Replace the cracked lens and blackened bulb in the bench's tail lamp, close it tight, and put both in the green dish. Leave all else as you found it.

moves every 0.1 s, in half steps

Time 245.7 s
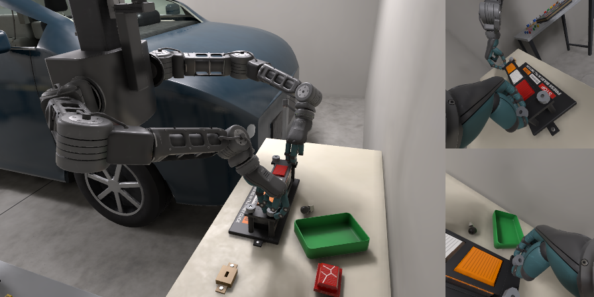C527 R523640425499600500582501443018t515529624i524561626m506563626r489543556e428564388 L553638494500600500552500585018t516470624i525437625m506437625r490458556e514576584

R500498498500606500500t500514496i498492497m499491496 L500500498500598500500e500508389
R500498498500608500500t500510497i499494498m500493497 L500500498502596500500
R498500498500608500500e575510558 L500500498502592500500e484494371
R498500498500608500500t500512497 L500500498500586498500
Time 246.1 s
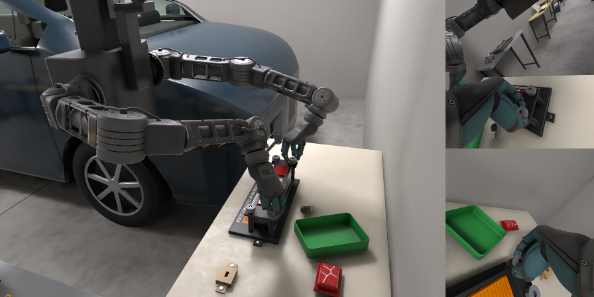C527 R523640424500600500519500402018t515528624i524561625m507563626r489543556e442567399 L553638494499600499594501535018t516471624i525438625m506438625r490458556e513577560

R498500500500606500500t501511498e562516564 L500500498500580498500
R496500501500584500500t501512497 L500500500502560498500t498486496i498508498r500499500
R496500501500542500500t502513496m499492497 L500498498504532497500
R496500503500512500500t502511497m499493497
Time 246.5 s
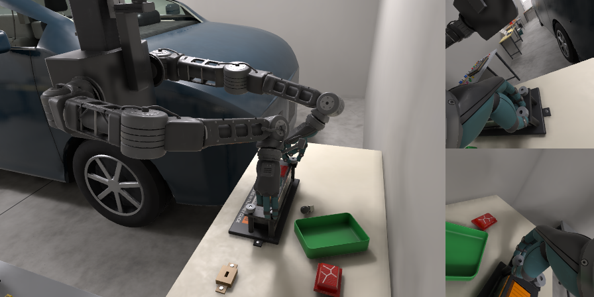C527 R523640424500600500472500404018t515529624i524561626m507563626r489543556e451570409 L553638494499600500600501500018t516471624i524438625m506438625r490457556e508578541

Rt501512497i498494498m499492497
Rt501514496i498493498m499491497
R498500500t500507499i499496499m500496499 Lt499493498i499504499m500503499
Rt500499500i501500500m501500500 Lt501500500i500501500m500501500
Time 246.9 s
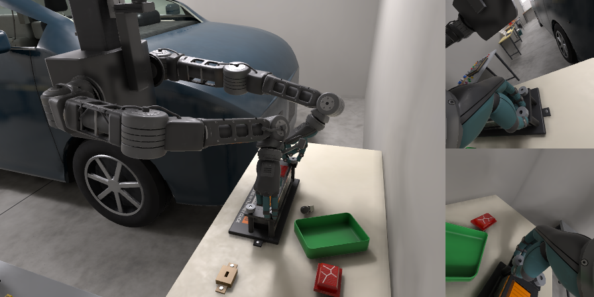C527 R523640424500600500471500404019t515528624i524561626m507563626r489543556e452570409 L553638494499600500600501500019t516471624i524437626m506438625r490457556e507578540

Rt500498500i500502500m500502500 Lt500502500i500498500m500498500
Rt500496500i500504500m500504500 Lt500504500i500496500m500495500
R500500500500476500500t499493499i500510499m500509499r500499502 L502500500500484498500t499507500i500491500m500491500r500501502
R502500500500436500500t499494500i499510499m500507499r500499505 L502502502500454500500t499506500i499492500r500502506
